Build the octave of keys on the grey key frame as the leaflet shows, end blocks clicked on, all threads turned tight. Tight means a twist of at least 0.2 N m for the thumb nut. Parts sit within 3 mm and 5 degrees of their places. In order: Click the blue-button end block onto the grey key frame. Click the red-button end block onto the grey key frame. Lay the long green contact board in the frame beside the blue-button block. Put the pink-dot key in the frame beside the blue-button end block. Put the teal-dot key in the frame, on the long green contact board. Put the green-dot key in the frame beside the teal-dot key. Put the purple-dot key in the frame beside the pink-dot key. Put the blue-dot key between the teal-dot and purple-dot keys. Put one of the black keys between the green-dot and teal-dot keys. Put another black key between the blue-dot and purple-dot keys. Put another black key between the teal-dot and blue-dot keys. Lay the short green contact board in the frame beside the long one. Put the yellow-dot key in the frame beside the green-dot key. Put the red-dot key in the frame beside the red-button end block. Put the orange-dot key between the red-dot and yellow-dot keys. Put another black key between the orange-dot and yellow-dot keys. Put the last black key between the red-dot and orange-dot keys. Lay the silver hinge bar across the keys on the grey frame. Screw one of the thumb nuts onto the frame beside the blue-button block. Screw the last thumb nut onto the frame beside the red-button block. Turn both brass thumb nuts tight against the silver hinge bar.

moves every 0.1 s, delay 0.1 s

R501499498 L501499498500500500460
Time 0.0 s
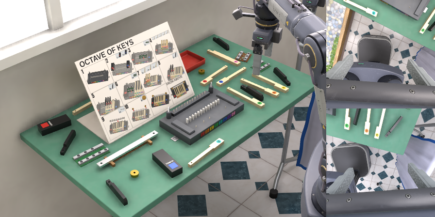C536 R629712663500600500542500591110e680647604 L576702583500600500542500591110e598647508

L495505496500501500460
L485513493500503500460
R500499499 L472524488500506500460
L459534483500509500464
L452541480500510500500
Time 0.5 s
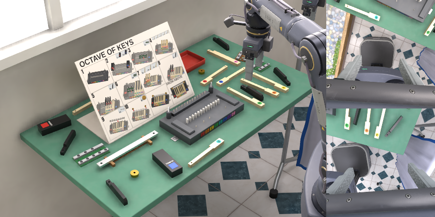C536 R629712663500600500542500591110e680647604 L565711579500600500549500587061e594648507

L448544479501510500500
L449544479501511500500
L449544479500511501500
L449544479500511501500
L448544479500510501500
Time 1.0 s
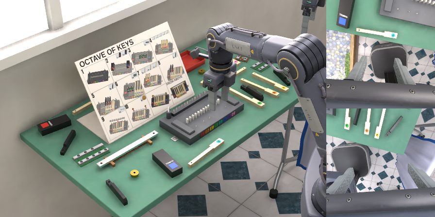C536 R629711663500600500542500591110e680647604 L538735569500600500565500576054e581654508

L449543479500510500500
L450543479500511500500
L451543480501510501500
L456537483501509501500
L465530486500507501500
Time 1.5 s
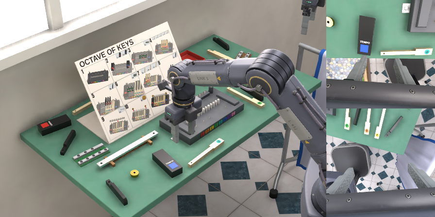C536 R629711663500600500542500591110e680647604 L512758559501600500578499562054e564666510

L477520491500505501500
L487510494500503501500
L495503497
hold
hold
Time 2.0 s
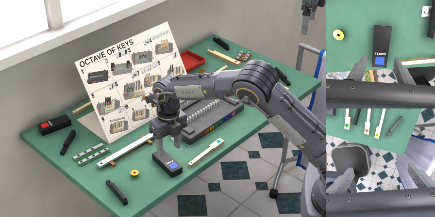C536 R629711663500600500542500591110e680647604 L505764556500600500581500558054e559671511

hold
hold
hold
L502498499
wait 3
L500509499
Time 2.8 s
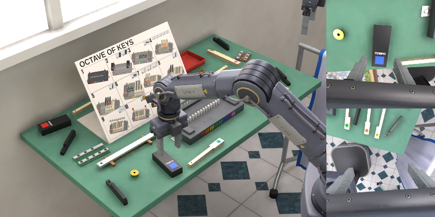C536 R629711663500600500542500591110e680647604 L505763556500600500581500558054e559671511

L499520499
L499528499
L500531500501500500500
L501525500
L501518500
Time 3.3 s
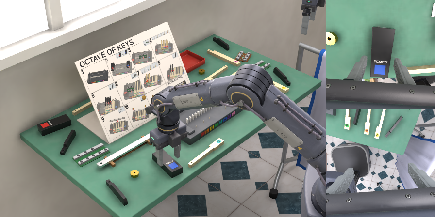C536 R629711663500600500542500591110e680647604 L505776556500600500581500558054e555676513

L501509499
hold
hold
hold
L500499500500500500476
hold
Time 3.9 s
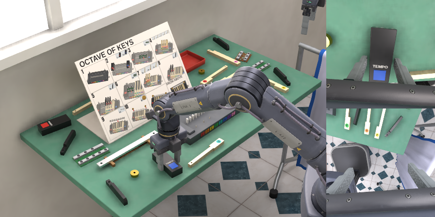C536 R629711663500600500542500591110e680647604 L505779556500600500581500559054e555677513

hold
L501499499
hold
hold
L500497499
L500488499
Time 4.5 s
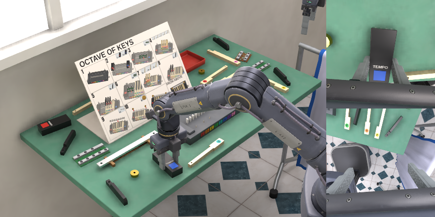C536 R629711663500600500542500591110e680647604 L505779556500600500581500559041e555677513

L502476500
L510466505500499500500
L520463511500497500500
L537468520501494500500
L552476528501492500500
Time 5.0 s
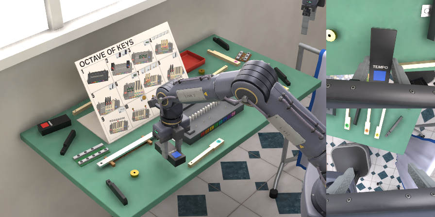C536 R629711663500600500542500591110e680647604 L510765559500600501579500561041e563668512

L560484533500491500500
L562488535500491500500
L560493534500491500500
L561496534500490499500
L561497533500490499500
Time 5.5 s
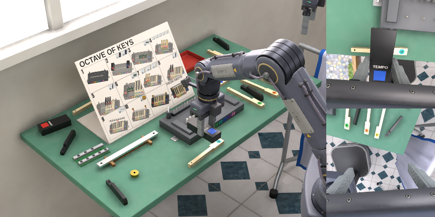C536 R629711663500600500542500591110e680647604 L541758577499600501568500573041e578659520

L561498533500491499500
L556499530500492500500
L551500527500492500500
L538499520500494499500
L524499513500496499500
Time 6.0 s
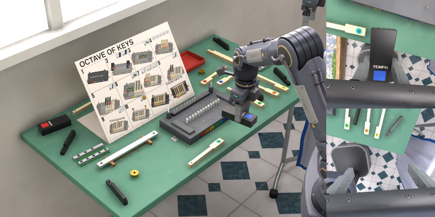C536 R629712663500600500542500591110e680647604 L568758592499600500557500582041e589657529

L512499506
hold
hold
hold
hold
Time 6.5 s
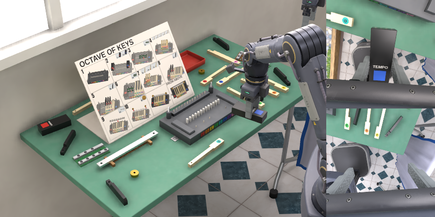C536 R629712663500600500542500591110e680647604 L575758596500600500554500584041e591658532

hold
B506503495
B516507487
B528511478
B539515470
B549519462
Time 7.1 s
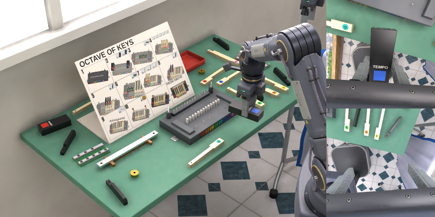C536 R627711664500600500546500589110e673647603 L569758600500600500557500582041e580658536

B556522456
B559523454
B561523452
B561523452
B559523453
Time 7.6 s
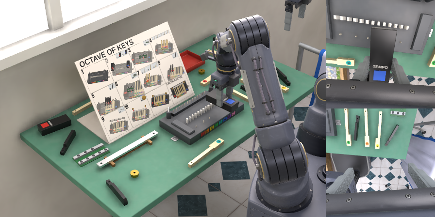C536 R617711670500600500559500581110e656647602 L551758615500600500569500573041e555658549

B554521458
B547518463
B537515471
B525511480
B514506489
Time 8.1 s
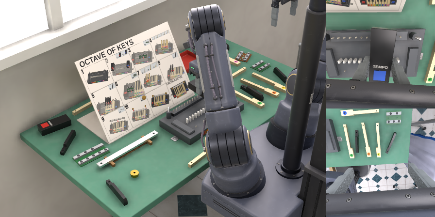C536 R609712677500600500570500572110e639647604 L536758632500600500578500562041e531658565

hold
hold
hold
hold
hold
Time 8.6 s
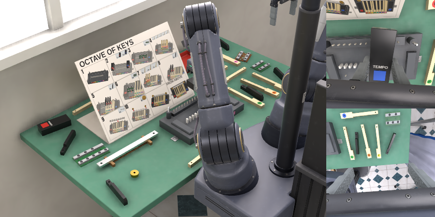C536 R609711678500600500571500570110e636647605 L535758634500600500580500560041e528658568

hold
hold
R493510506500500500460 L513495499501498500500
R486523515500500500460 L527492499501495501500
R477538525500500500460 L545491500501493501500
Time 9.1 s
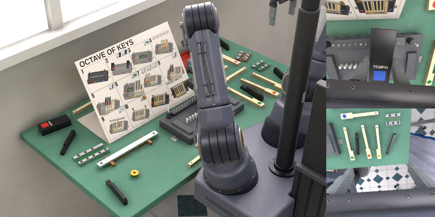C536 R608713679500600500571500570110e636647606 L536757634500600500579500561041e529658568

R471548532 L553494500501491501500
R467553535501499500500 L548505504500493500500
R467554536501499500460 L535516509499495499500
R466554536501499500460 L519522509
R466554536501500501466 L507520506
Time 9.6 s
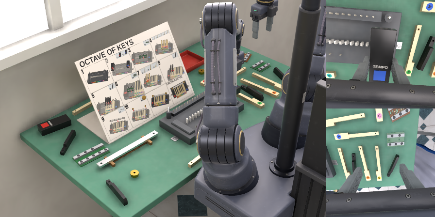C536 R591741698501600499571500571061e622655636 L560760637499600500570501571041e543661574

R468550533 L501512502
R472545530
R479533523502499500500
R486522515
R493509507
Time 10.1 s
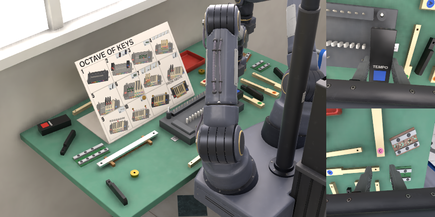C536 R577764713500600500570500571034e611669653 L560764639499600500570500571041e544662575

hold
hold
R500499499500500500500
R500499499
hold
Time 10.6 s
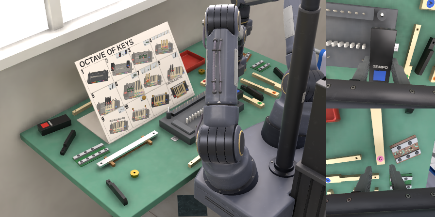C536 R576766715500600500570500571034e610670654 L560764638499600500570500571041e544662575

hold
hold
R500498498
R500497497
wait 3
L501508499500501499500
L501516499
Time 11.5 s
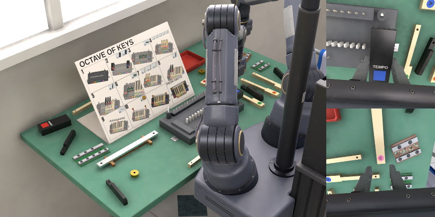C536 R576765714500600500570500571034e610669654 L561764639500600500570500571041e544662576

L500517499
L500513499
L500511498
L500510498
L500507499
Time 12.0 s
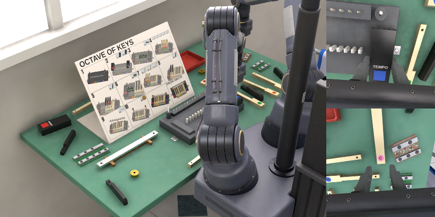C536 R576765714500600500570500571034e610669654 L561771639500600500571500570041e544665579

hold
L500502499
L500498499
hold
L500497499
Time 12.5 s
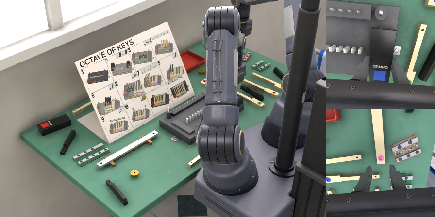C536 R576765714500600500570500571034e610670654 L561771639500600500571500570041e544665578

hold
hold
L500497499500500500510
L500497499500500500506
hold
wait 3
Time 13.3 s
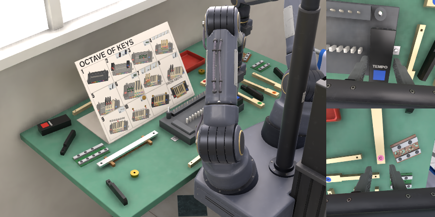C536 R576765714500600500570500571034e610669654 L561771639500600500571500570048e544665578

L500495498
L499484498
L493474495500502500500
L482470489500504501500
R500499499 L467474481499507501500
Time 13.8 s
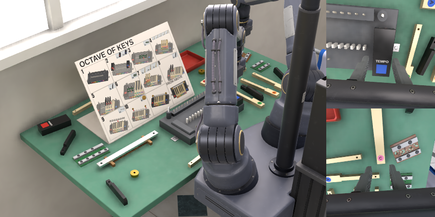C536 R576765714500600500570500571034e610669654 L557762637500600500573500568047e541660573

L453482473499510502500
L443489468498512502504
L438494465498513503500
L440497466499513503500
L439498465499513503500
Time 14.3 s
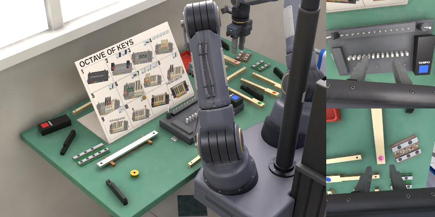C536 R576765714500600500570500571034e610669654 L529756621496600499586504551051e525652558

L440497465499513503500
L438497465498513503500
L439498467499513503500
L439499467499514503500
L439499468499514503500
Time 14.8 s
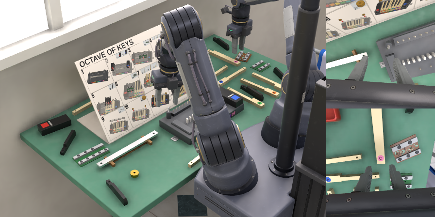C536 R576765714500600500570500571034e610670654 L497755604491600499595509529051e513650543

L437499469499514503500
L437500472500515503500
L436502474501516504500
L438503477500516504500
L444503482500515503500
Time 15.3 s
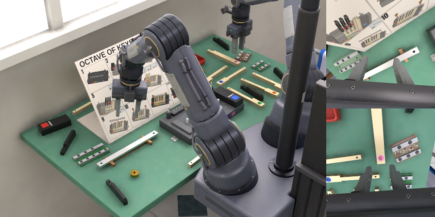C536 R576765714500600500570500571034e610670654 L464756590485599502599514502051e503652533

L448504487501516503500
L450504491501516503500
L451505495501517503500
L450507500501519503500
L450509506501521504500
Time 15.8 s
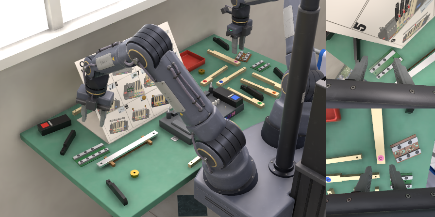C536 R576765714500600500570500571034e610669654 L437759586483598508594519472051e491660532

L451510513501523504500
L452511521502526504500
L453513528502528504500
L458513531502527504500
L464511531502525504500
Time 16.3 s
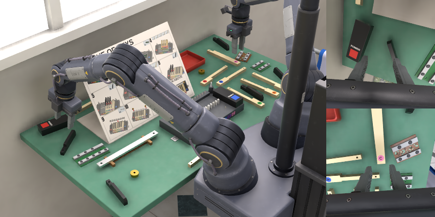C536 R576765714500600500570500571034e610669654 L412766598483597518571525434051e474677538

L472509526502520504500
L481506518502514503500
L489503510502509502500
L497500504
hold
